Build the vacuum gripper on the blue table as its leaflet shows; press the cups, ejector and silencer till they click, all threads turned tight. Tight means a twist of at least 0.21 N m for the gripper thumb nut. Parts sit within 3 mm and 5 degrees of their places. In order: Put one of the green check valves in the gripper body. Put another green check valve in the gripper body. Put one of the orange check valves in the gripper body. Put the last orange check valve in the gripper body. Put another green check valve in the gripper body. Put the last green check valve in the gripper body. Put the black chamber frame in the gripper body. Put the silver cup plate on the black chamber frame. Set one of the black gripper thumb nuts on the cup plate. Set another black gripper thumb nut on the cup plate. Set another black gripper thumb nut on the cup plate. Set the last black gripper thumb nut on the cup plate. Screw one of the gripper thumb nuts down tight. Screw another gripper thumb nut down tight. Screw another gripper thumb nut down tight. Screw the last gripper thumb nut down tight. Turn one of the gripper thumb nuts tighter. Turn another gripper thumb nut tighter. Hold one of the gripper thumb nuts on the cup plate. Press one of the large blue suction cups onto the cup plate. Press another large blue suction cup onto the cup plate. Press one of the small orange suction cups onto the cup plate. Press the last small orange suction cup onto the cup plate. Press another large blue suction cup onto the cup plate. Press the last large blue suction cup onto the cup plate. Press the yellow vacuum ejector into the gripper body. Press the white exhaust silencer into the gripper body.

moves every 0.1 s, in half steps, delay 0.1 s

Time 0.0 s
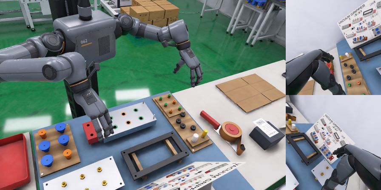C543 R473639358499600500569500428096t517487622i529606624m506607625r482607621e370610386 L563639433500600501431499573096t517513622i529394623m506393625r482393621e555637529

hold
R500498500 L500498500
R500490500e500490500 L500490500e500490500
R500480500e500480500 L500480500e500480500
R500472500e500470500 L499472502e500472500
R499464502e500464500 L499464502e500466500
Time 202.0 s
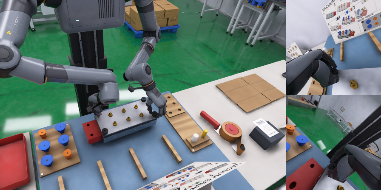C543 R460679405500600500439500580019t517528623i525564625m506564624r487540562e403589373 L531679409499600500416500554020t517472623i525435624m506435625r487460564e525625512

Rr500500497 Lr500500497
hold
Rr500501498 Lr500500497
hold
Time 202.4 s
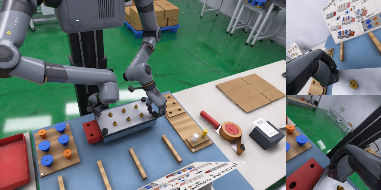C543 R460679405500600500439500580019t517528623i525564624m506564624r487540559e403589373 L531679409499600500416500554020t517472623i525435624m506435625r487460561e525625512

R502500500500508500500 L500500500500508500500
R500500502500548500500r500501499 L500500500500548500500r500499498e554470525
R500500502500592500500 L498500501500592500500
R501500504502614500500 L498500501500614500500t501486496e623412529
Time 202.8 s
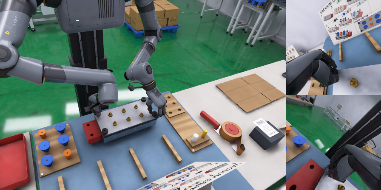C543 R460679405500600499460501592019t517528623i525563624m506564624r487541558e395590374 L530679409500600500431499573020t517472623i525435624m506435625r487459558e535619516

R501500504502616499500m500491496r500501499 L498500501500618500500t501484496i500506499m500509497r500499499
R501500502500612498500e401488526 L495500503500614502500t501482495i499507498m500510496
R501500502500606498500 L495500503500608502500t501482494r500499499
R501498502500590498500 L500500502500590502500m500511496
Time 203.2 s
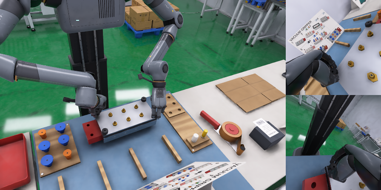C543 R460680405499600500543501590019t517528623i525563624m506564624r486542557e374588379 L530680410501600501510499600019t516471623i525437624m506435625r487458557e561596511

R501498502500568498500 L500500502501568502500t503482494
R501498502500556498500 L498500500501556502500
R502498500500554498500 L498500500501554502500
R504498501500552498500 L500500502502552500500t502483495i500504499m500509497
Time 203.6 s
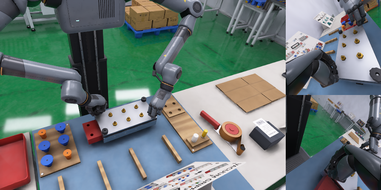C543 R460680406499600500582500558019t516528623i525563624m506564624r486543557e363590387 L531680410500600500557500582019t517472623i525438624m506436624r486457556e572578495

R504498501500550498500 L502500500500550498500t502481494m500510496
R504498501498550500500 L502500500502550499500i500505498e503480453
R503498503498548500500 L500500500502550500500e495516478
R506498501498548500500t504519495 L500500502501550502500t500482495
